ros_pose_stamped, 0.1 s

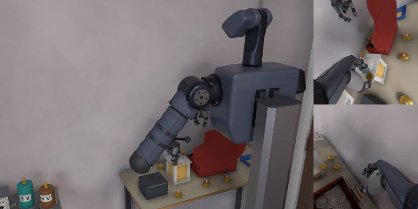R 555 -84 1040, 0 0 -100, 91 42 0, 29, tips 15 25 125, 24 69 126, 6 69 125, -10 40 66, -21 39 60. L 408 143 927, -1 -1 -100, -76 65 0, 26, tips 15 -26 124, 24 -68 126, 6 -68 125, -10 -41 64, -21 -38 57. Camera -878 737 1721, 88 -34 -33, -36 -93 0
right_pose: {position: {x: 0.5547, y: -0.0837, z: 1.0404}, orientation: {x: -0.538, y: -0.843, z: 0.000, w: 0.001}}
right_gripper: {position: 0.0295}
right_thumb: {thumb_x: 0.0150, thumb_y: 0.0245, thumb_z: 0.1249}
right_index: {index_x: 0.0242, index_y: 0.0689, index_z: 0.1257}
right_middle: {middle_x: 0.0061, middle_y: 0.0691, middle_z: 0.1254}
right_ring: {ring_x: -0.0098, ring_y: 0.0400, ring_z: 0.0660}
right_little: {little_x: -0.0215, little_y: 0.0389, little_z: 0.0596}
left_pose: {position: {x: 0.4077, y: 0.1433, z: 0.9274}, orientation: {x: 0.419, y: -0.908, z: 0.001, w: 0.005}}
left_gripper: {position: 0.0262}
left_thumb: {thumb_x: 0.0153, thumb_y: -0.0264, thumb_z: 0.1241}
left_index: {index_x: 0.0242, index_y: -0.0676, index_z: 0.1256}
left_middle: {middle_x: 0.0060, middle_y: -0.0676, middle_z: 0.1254}
left_ring: {ring_x: -0.0099, ring_y: -0.0413, ring_z: 0.0635}
left_little: {little_x: -0.0211, little_y: -0.0383, little_z: 0.0574}

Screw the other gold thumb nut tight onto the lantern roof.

right_pose: {position: {x: 0.5548, y: -0.0844, z: 1.0404}, orientation: {x: -0.538, y: -0.843, z: 0.000, w: 0.001}}
right_gripper: {position: 0.0293}
right_thumb: {thumb_x: 0.0151, thumb_y: 0.0245, thumb_z: 0.1249}
right_middle: {middle_x: 0.0060, middle_y: 0.0692, middle_z: 0.1253}
right_ring: {ring_x: -0.0099, ring_y: 0.0402, ring_z: 0.0657}
right_little: {little_x: -0.0213, little_y: 0.0389, little_z: 0.0597}
left_pose: {position: {x: 0.4079, y: 0.1435, z: 0.9222}, orientation: {x: 0.626, y: -0.780, z: -0.003, w: 0.001}}
left_gripper: {position: 0.0263}
left_thumb: {thumb_x: 0.0154, thumb_y: -0.0261, thumb_z: 0.1241}
left_index: {index_x: 0.0242, index_y: -0.0676, index_z: 0.1255}
left_ring: {ring_x: -0.0099, ring_y: -0.0415, ring_z: 0.0639}
left_little: {little_x: -0.0208, little_y: -0.0389, little_z: 0.0580}
